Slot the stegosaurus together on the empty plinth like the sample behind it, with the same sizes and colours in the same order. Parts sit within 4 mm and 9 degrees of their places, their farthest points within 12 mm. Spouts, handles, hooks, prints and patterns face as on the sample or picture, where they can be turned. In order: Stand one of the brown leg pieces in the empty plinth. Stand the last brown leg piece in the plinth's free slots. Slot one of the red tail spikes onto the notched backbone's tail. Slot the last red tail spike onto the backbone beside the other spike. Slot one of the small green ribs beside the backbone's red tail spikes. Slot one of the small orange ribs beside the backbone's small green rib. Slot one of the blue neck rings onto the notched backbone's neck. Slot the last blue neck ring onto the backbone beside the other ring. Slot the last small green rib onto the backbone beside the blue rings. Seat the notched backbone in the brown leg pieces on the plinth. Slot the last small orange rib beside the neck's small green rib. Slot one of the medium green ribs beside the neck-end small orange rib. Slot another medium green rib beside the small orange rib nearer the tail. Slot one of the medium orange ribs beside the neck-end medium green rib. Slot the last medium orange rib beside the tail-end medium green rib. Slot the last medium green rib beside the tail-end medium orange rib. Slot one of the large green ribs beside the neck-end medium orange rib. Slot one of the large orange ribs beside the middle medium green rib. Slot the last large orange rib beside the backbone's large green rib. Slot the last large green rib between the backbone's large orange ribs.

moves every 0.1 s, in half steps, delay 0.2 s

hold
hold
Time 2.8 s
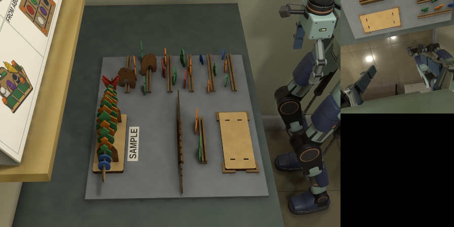C546 R591711501500600500489499599138e635593560

Re493500506
hold
Re489500506
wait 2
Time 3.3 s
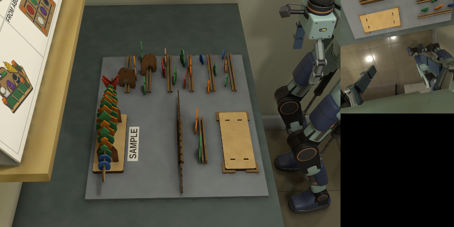C546 R590711501500600501489499599138e633593561

hold
hold
B502504500
B506510500
B511517500
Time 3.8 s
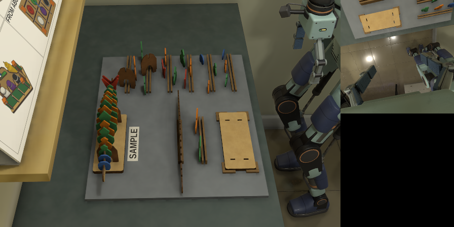C546 R590711501500600500489500599138e633593561

B515524500
B518529500
B520531500
B521533500
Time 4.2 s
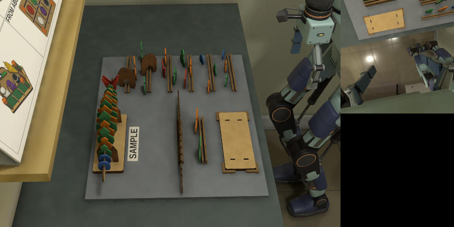C546 R586711492500600500489500599138e628593551

B521533499
B520532499
B517528500
B515523500
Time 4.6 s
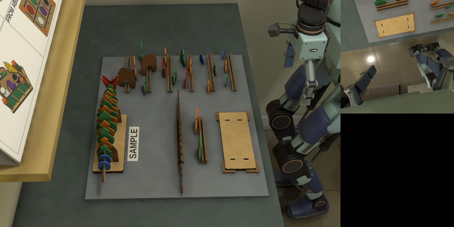C546 R578711477500600501489499599138e620593536

B511517500
B507511500
hold
hold
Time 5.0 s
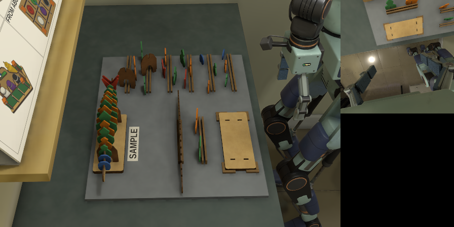C546 R573711467500600501489499599138e616593527

hold
hold
hold
R493492506500500500460
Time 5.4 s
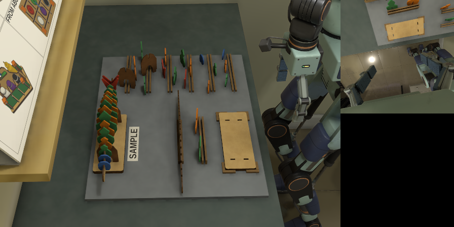C546 R573711467500600501489499599138e616593527

R480484514500500500460
R457486529500502500460
R435496544500504500460
R419506555500506500460
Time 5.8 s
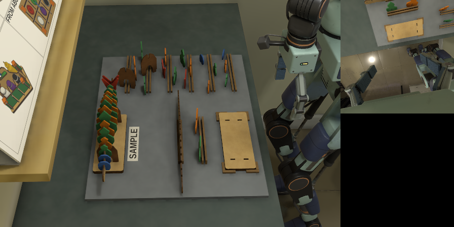C546 R570709469500600501489499599128e615593529

R414512560500508500460
R416516558500508500460
R416518558500508502460
R414520558500508502460
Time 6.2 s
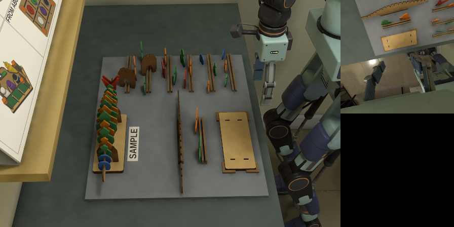C546 R553710481501600500494500600072e609594529

R414520558500508502470
R416520558500508502500
R416520558500506502500
R416520558500506500500
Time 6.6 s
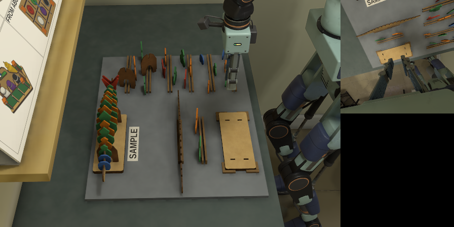C546 R534715493500600500500500600020e599598527

R416520558500508500500
R416520558500508502500
R416518558500508502500
R416520558500508502500
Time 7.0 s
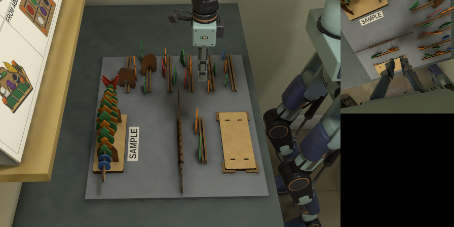C546 R516719506501600500506500600020e586604527

R416520558500506502500
R416520558500506502500
R416520558500508502500
R418520557500508502500
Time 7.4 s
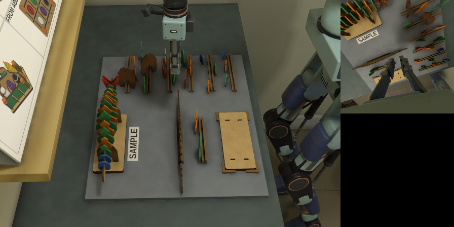C546 R497723519501600500511500599020e572614529

R418522557500506502500
R416524558500506502500
R417526555500508502500
R423530552500506502500
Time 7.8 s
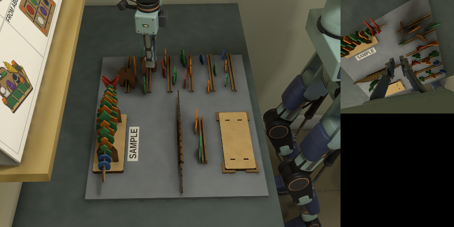C546 R479728531501600500517499599020e558627534

R432534546500504502500
R453532532500504502500
R476526515
R491512504
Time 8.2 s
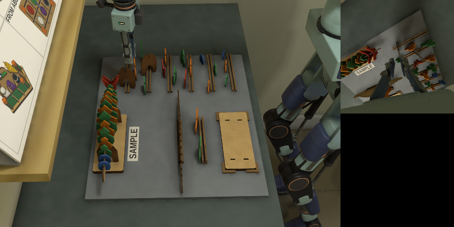C546 R463735543501600501521499598020e547645541

hold
R500500498
hold
R500502500
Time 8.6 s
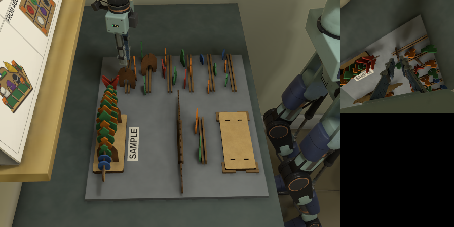C546 R461737544501600501522499598020e546647541

R500510502
R500524502
R500540500
R500550500
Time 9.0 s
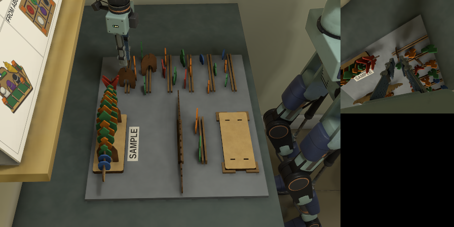C546 R461739544500600501522499598020e546647541

R500544500
R502530500
R500514500
hold
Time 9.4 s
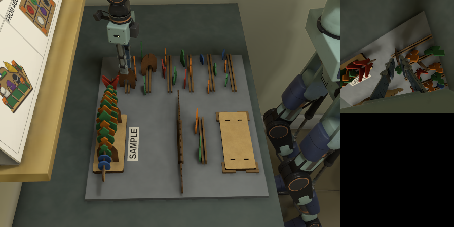C546 R461748544501600501522499598020e544651541

hold
hold
R500498500500500500480
hold
hold
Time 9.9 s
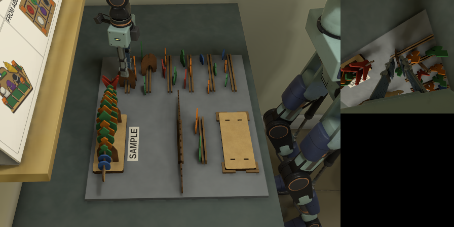C546 R461749544500600501522499598020e544651541

hold
hold
hold
R500498500
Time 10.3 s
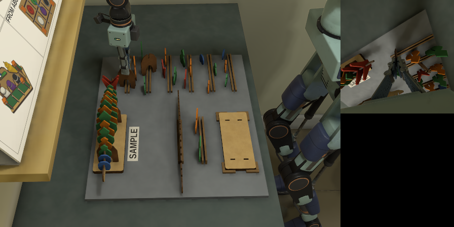C546 R461749544500600501522499598004e544651541

R500486500
R502470500
R507442494
R514420487500498500500e524448485
R534418469500496500500
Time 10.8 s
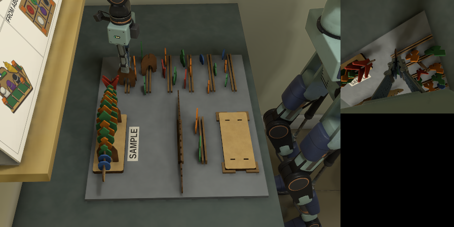C546 R462745544500600501522499598004e546647541

R553432450500494500500
R567452438500494498500
R572468432500496498500
R578482429500496498500
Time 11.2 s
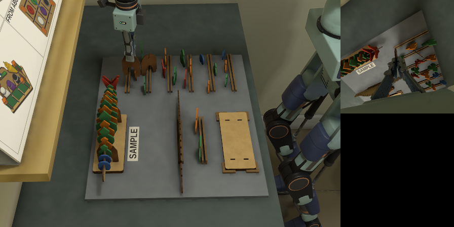C546 R470729535499600500518500598004e556630534

R579488427502494498500
R579492427502494498500
R577496427500494498500
R577496427500494498500
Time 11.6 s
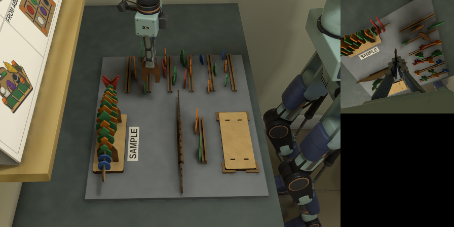C546 R487725520500600501514499599004e569617527

R577496427500494498500
R577496427500494500500
R578496429500494500500
R577494427500496498500
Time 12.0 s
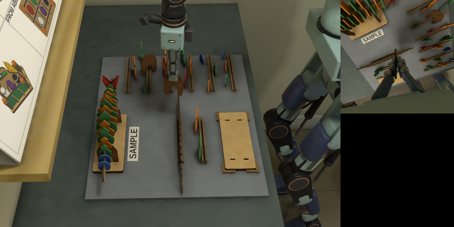C546 R504724504500600501510499600004e580610522

R577496427500496498500
R577498427500494498500
R577500427500494498500
R578508429500494498500
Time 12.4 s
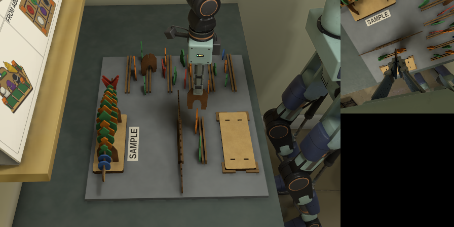C546 R521723488499600501506499600004e590605518

R578520429500494500500
R570538433498494500500
R561554441498494498500
R545572458500496498500e501526455
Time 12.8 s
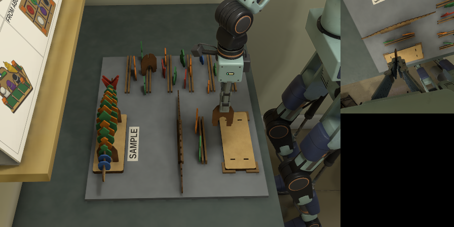C546 R538726472499600501501499600004e597605513

R527578474500496500500
R514564487
R504542497
R500518500
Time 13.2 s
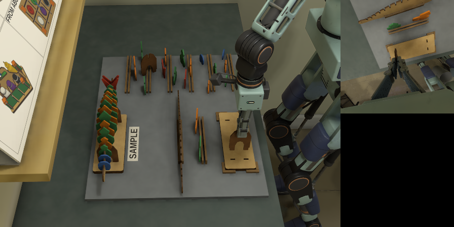C546 R547741464500600501497499600004e595611504

hold
R500500500
hold
hold
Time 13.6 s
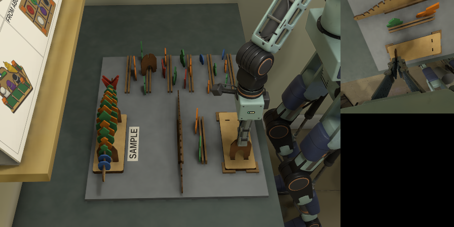C546 R547745464500600500498500600004e594612503

R502504500
R502508500498500500500
R502510500
R500510500
R500510500
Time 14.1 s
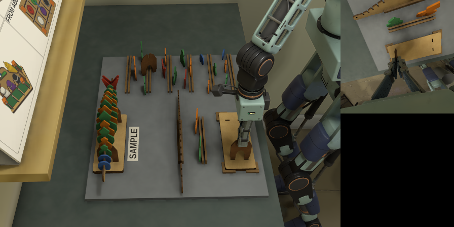C546 R548746464500600500498500600004e594613503

R500512500
R500514500
R500516500
R500516500
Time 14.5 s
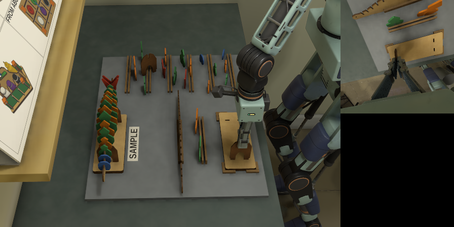C546 R548748464500600500498500600004e593613502

R500516500
R500516502
R500520502
R500516502
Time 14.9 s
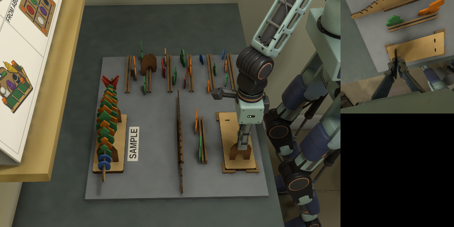C546 R548749464500600499498501600004e593614502

R500508500
R500504500
R500502500
hold
hold
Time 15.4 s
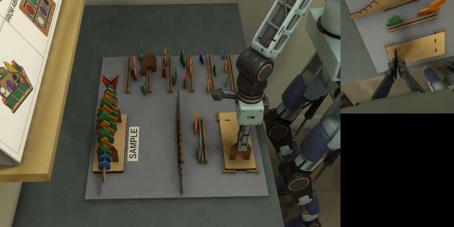C546 R548750464500600500498500600003e593614501

R500500500500500498514
hold
hold
hold
hold
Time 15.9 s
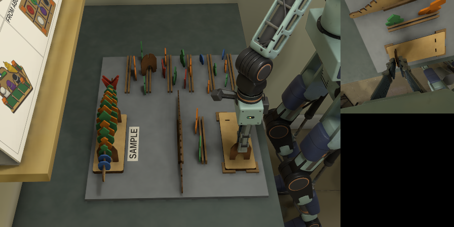C546 R548750464500600499498501600020e592614502

hold
R500492500
R500480500
R497468505
R492460512
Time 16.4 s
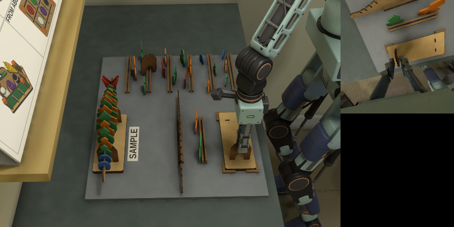C546 R548748464500600499498501600020e593613502

R478458531500498500500
R460468557500494500500
R448478576502490500500
R440484586502488500500
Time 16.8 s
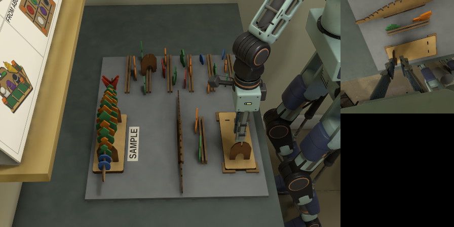C546 R543740471500600499496501600020e593609509

R438488588500488500500
R440492588500488500500
R440492586502488502500
R438494586502488502500
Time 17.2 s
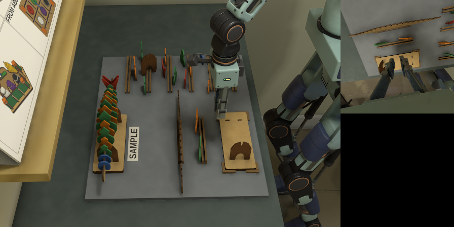C546 R530737490501600499486501599020e587607519

R438494588500488500500
R438494588500488500500
R438494588500488502500
R438496586502488502500
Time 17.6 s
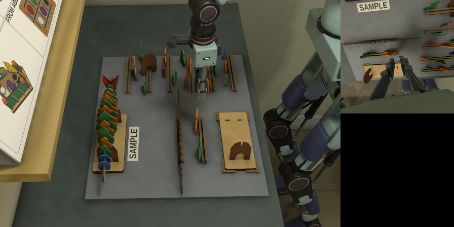C546 R516735509501600499477501597020e580608527

R438496588502488502500
R440494588500488502500
R440494588500488500500
R438494588502488500500
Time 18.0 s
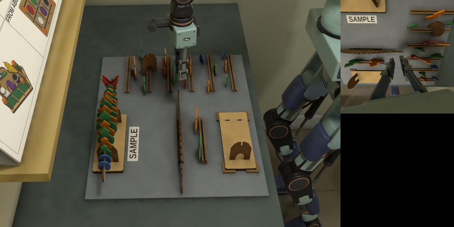C546 R503734528500600500468500595020e572611536

R440498586502488502500
R440498586500488502500
R440502586500488502500e462538536
R443510581500490502500
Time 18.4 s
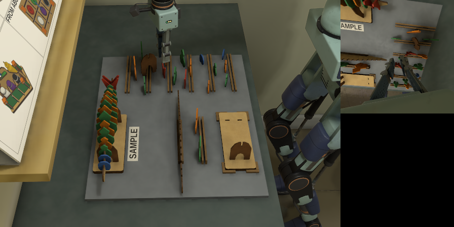C546 R489733547500600500460500592020e564617545

R457516562500492502500
R473518540
R487516517
R495508503
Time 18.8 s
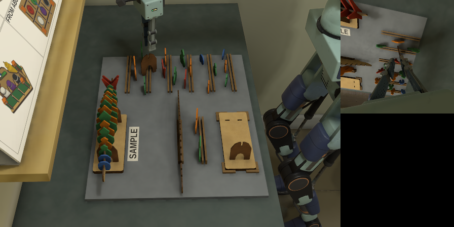C546 R480736561500600500454500589020e557625552

hold
R500500500
hold
R500506500
